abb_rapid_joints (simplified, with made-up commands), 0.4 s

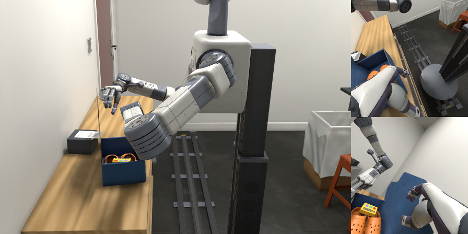R joints 12 32 -7 104 109 -69 -61, 475 -129 229, 10 71 -69, 20 67 71, 44, tips 15 17 125, 23 76 125, 6 76 125, -10 40 66, -21 39 60. L joints 62 50 -93 128 80 -61 -4, 278 105 114, -32 22 -92, -7 97 25, 96, tips 15 12 123, 24 -105 125, 6 -106 125, -10 -40 66, -21 -39 60. Torso joints 794. Base. Camera 218 1297 730, -2 -94 -35, -100 1 1
T_ROB_R: MoveAbsJ [11.9,32.3,-7.0,104.1,108.9,-68.6,-60.8], v10, fine, tool0;
T_ROB_R: g_MoveTo 43.8;
T_ROB_R: Set_thumb [15.0,17.3,124.6];
T_ROB_R: Set_index [23.3,75.8,125.3];
T_ROB_R: Set_middle [6.5,76.3,125.4];
T_ROB_R: Set_ring [-9.6,39.9,65.8];
T_ROB_R: Set_little [-21.3,39.0,60.1];
T_ROB_L: MoveAbsJ [62.5,50.5,-92.6,128.2,79.9,-61.4,-3.9], v10, fine, tool0;
T_ROB_L: g_MoveTo 96.0;
T_ROB_L: Set_thumb [14.7,12.3,123.0];
T_ROB_L: Set_index [23.9,-104.8,124.6];
T_ROB_L: Set_middle [6.3,-106.2,125.2];
T_ROB_L: Set_ring [-9.5,-40.1,65.8];
T_ROB_L: Set_little [-21.2,-38.8,59.5];
Set_torso [794.3];
Set_base [0.0,0.0,0.0];

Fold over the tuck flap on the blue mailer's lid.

T_ROB_R: MoveAbsJ [11.7,28.3,-3.5,98.0,115.8,-66.3,-55.3], v80, fine, tool0;
T_ROB_R: Set_thumb [15.1,16.9,124.6];
T_ROB_R: Set_index [23.2,75.9,125.3];
T_ROB_R: Set_middle [6.5,75.7,125.4];
T_ROB_R: Set_ring [-9.6,40.0,65.6];
T_ROB_R: Set_little [-21.0,39.7,59.7];
T_ROB_L: MoveAbsJ [62.4,50.6,-92.5,128.1,80.1,-61.3,-4.0], v10, fine, tool0;
T_ROB_L: Set_thumb [14.8,12.3,123.0];
T_ROB_L: Set_index [23.3,-105.7,124.0];
T_ROB_L: Set_middle [6.2,-105.7,125.1];
T_ROB_L: Set_ring [-9.6,-40.0,65.4];
T_ROB_L: Set_little [-20.9,-38.9,59.2];
Set_base [0.0,0.2,0.0];
